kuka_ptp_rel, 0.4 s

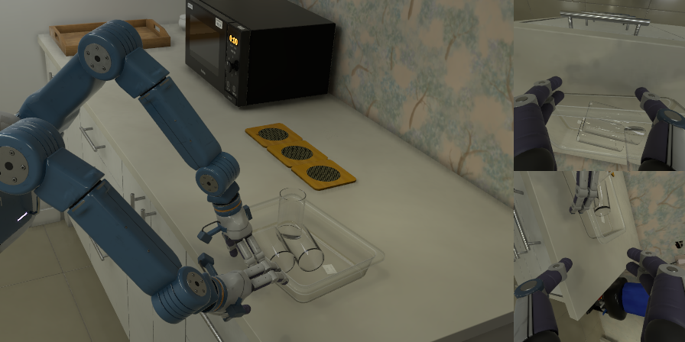R joints 130 -11 83 93 -53 -101, 688 37 124, 35 81 -48, 56 24 80, 80, tips 0 -49 146, 12 48 147, -12 48 147. L joints 143 -7 103 -7 -24 -32, 603 219 44, 27 12 -96, -72 68 -12, 106, tips 0 62 146, 12 -61 146, -12 -61 146. Torso joints 799. Camera 924 -896 892, -24 85 -47, 95 30 6

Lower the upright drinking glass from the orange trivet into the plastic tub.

R: PTP_REL {A1 -0.01, A2 -0.07, A3 -0.04, A4 0.02, A5 0.03, A6 0.05}
R: GRIP(80.1)
L: PTP_REL {A1 -0.36, A2 0.98, A3 -0.55, A4 -1.33, A5 -0.22, A6 0.44}
L: GRIP(105.6)
